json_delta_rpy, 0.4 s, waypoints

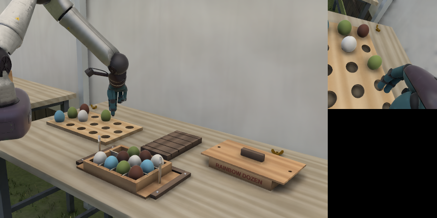R 466 284 102, -3 0 -100, 24 97 -1, 51, tips 15 14 124, 24 80 126, 7 80 126, -10 40 66, -21 39 59. Base. Camera 153 -1003 515, 37 88 -29, 93 -37 3

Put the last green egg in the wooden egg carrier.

{"arm": {"position": {"x": 0.9, "y": 136.5, "z": -18.1}, "rotation": {"roll": -0.3, "pitch": -1.4, "yaw": 0.0}, "thumb": {"thumb_x": 0.1, "thumb_y": 0.0, "thumb_z": 0.0}, "index": {"index_x": 0.0, "index_y": 0.2, "index_z": 0.0}, "middle": {"middle_x": 0.0, "middle_y": 0.1, "middle_z": 0.0}, "ring": {"ring_x": -0.1, "ring_y": 0.1, "ring_z": -0.6}, "little": {"little_x": 0.3, "little_y": -0.1, "little_z": 0.0}}}
